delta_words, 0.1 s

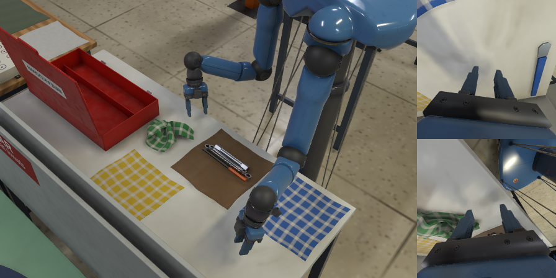R -15 1267 1371, 9 94 -33, 97 0 26, 59. L 137 1236 721, -20 97 -11, 29 -5 -95, 37. Base. Camera 1305, 2 72 69, 100 -3 0

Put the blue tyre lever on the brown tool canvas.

R right 0 L right 7 down 1 near 48 tipaway 1 ccw 7 open 3 B500500500
